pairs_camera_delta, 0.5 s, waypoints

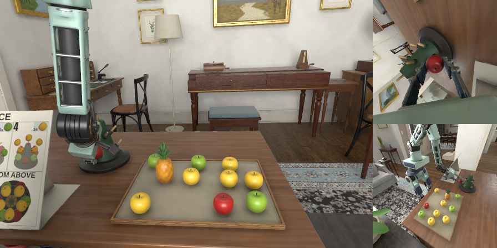R -309 92 778, -22 33 92, -11 93 -36, 50. Base. Camera 417, -5 -94 -33

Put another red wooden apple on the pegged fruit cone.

position x=+0 y=+5 z=+12 rotation rx=+0.1 ry=+0.1 rz=+0.0 grip=-8
